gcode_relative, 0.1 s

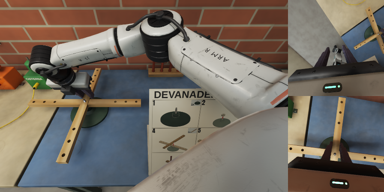R 600 -24 78, 32 -20 -93, -52 -85 0, 29. L 381 330 344, 0 0 -100, 53 -85 0, 54. Base. Head -31 48. Camera 138 -41 506, 57 -34 -74, -52 -86 0

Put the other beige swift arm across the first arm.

T1 G91 G1 X0.1 Y0.2 Z-0.7 A0.0 B0.0 C0.0 S0.5
